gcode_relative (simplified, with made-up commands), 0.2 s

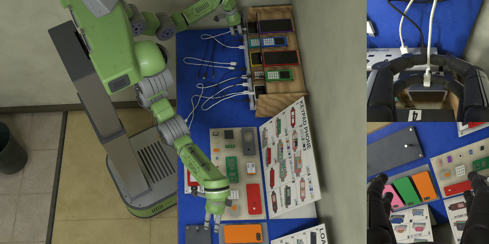R 98 -601 1007, 0 0 -100, 70 71 0, 126, tips 18 -74 147, 18 74 147, -18 74 147, -18 -74 147. L 656 147 891, 26 -16 -95, 50 87 0, 0, tips 19 8 131, 18 -7 131, -18 -14 131, -18 13 131. Base. Camera -124 -968 2527, 17 44 -88, 88 -47 -6

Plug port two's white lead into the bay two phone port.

T2 M100 (thumb) 0.0 -2.2 0.1
T2 M100 (index) 0.0 3.5 0.2
